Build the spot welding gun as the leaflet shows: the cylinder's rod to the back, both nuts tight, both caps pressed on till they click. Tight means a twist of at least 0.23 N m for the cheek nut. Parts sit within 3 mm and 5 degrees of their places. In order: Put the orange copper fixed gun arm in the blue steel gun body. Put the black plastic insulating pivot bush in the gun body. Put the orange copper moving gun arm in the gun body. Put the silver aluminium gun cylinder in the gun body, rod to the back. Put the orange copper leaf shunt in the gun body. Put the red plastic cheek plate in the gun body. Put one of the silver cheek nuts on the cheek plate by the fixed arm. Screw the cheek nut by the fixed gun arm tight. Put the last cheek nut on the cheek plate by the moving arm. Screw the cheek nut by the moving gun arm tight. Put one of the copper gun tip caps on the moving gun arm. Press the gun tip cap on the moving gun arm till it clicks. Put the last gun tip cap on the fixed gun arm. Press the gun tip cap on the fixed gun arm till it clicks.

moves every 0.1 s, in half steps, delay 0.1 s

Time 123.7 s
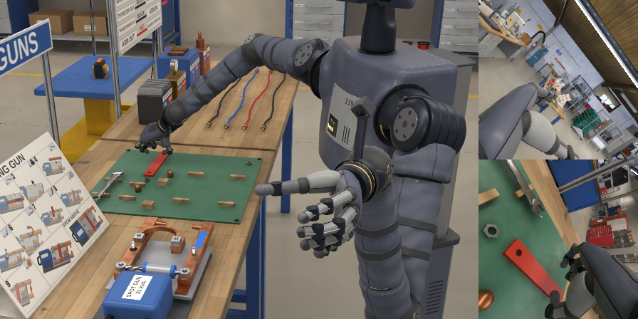C524 R429704728509588546402500518027t516518606i517575608m506544574r490540566l479539559e511610700 L514588424409496459459511591096t515512623i521394624m504394625r487393622l472396602e566671479

R501512504
R501520506
R502524508500500502500
R502528510
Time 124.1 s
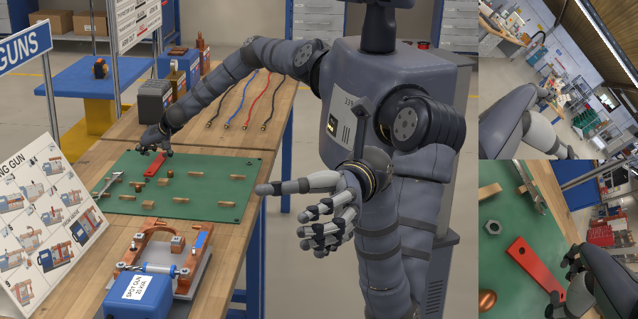C524 R429707729508588546402500518027t516518606i517575608m506544574r490540566l479539559e510613699 L514588424409496459459511591096t515512623i521394624m504394625r487393622l472396602e566671479

R503528512
R502526510
R502520508
R501514504
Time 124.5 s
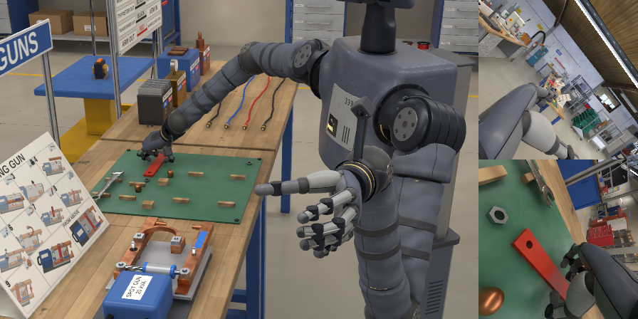C524 R429712731508588546402500518027t516518606i517575608m506544574r490540566l479539559e509616698 L514588424409497459459511591096t515512623i521394624m504394625r487393622l472396602e566671479

R501508504e491502496
hold
hold
hold
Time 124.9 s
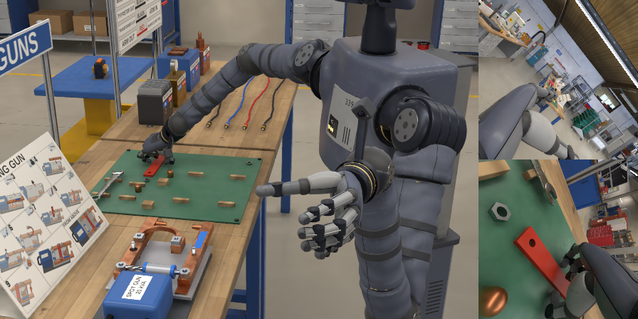C524 R429714731508588546402499518027t516518606i517575607m506544574r490540566l479539559e508616697 L514588424409496459459510591096t515512623i521394624m504394625r487393622l472396602e566671479

Rt501505500i500496501
hold
Ri501495500
R500504500i500495500
Rt500501500i501495500
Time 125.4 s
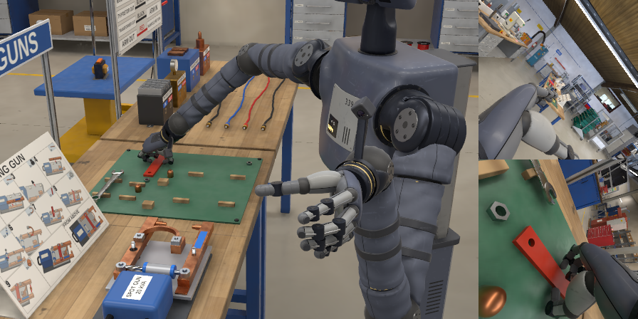C524 R429714732508588546402499518021t517522606i517571607m506544574r490540566l479539559e508616697 L514588424409496459459511591096t515512623i521394624m504394625r487393622l472396602e566671479

Rt500499500i501496500
Rt499496500i500496500
Rt500501500i500499500
Rt500506499i500496499m500500498r500500498l500500499
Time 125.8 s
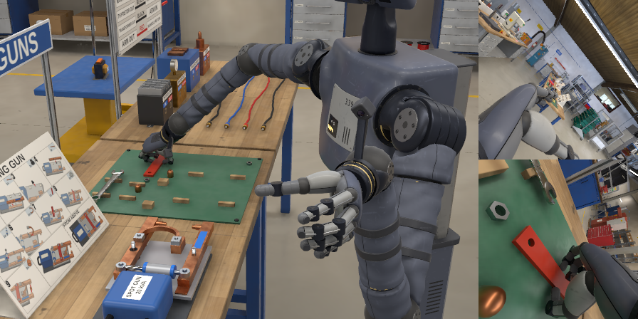C524 R429714732508588546402499518019t517522606i517568607m506544574r490540566l479539559e508616697 L514588424409496459459511591096t515512623i521394624m504394625r487393622l472396602e566671479

Rt501511498i501493498m500500497r500500497l500500497
Rt501510497i501491497m500500497l501500497
Rt501510498i501490497m500500497r500500497
Rm500500497r500500497l501501498
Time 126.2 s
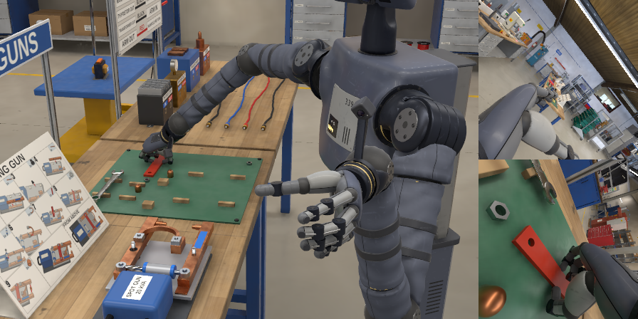C524 R429714732508588546402499518017t516524606i517567607m506544572r490540563l479539557e508616697 L514588424409496459459511591096t515512623i521394624m504394625r487393622l472396602e566671479

Rm500500497l501500498
Ri502490496m500500497r500500497l500500498
R500502500t502509497m500500497r500500497l500500498
R500496500
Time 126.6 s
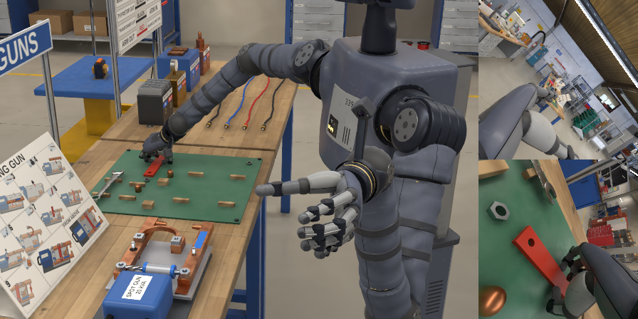C524 R430713732508588546402499518016t516525607i517567607m506544567r491540559l479539554e508616697 L514588424409496459459511591096t515512623i521394624m504394625r487393622l472396602e566671479

R500490500i502489496m500500497r500501498l500501498
R500480500t500508497i501491497m500500497
R500470500t499505498i500494498r499501498l500501498
R500464498t499504498i500495498m500501498l500501499
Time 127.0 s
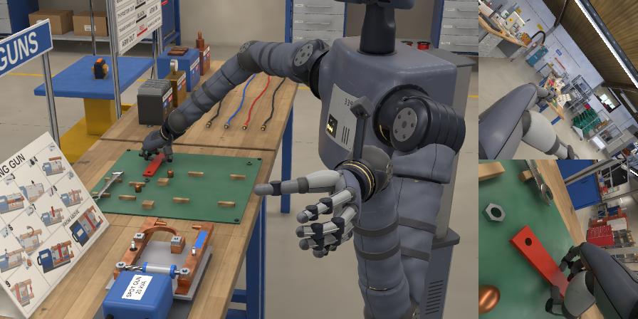C524 R429711732508588546402500518016t517524607i518567608m506544564r491541558l479540552e509615698 L514588425409497459459511591096t515512623i521394624m504394625r487393622l472396602e566671479

R500462500t500505498i501494498r499501499
R500470500t500506497i501493497r500502499l500501499
R500478500t500507497i502492497
R500488498t500508497i502491496
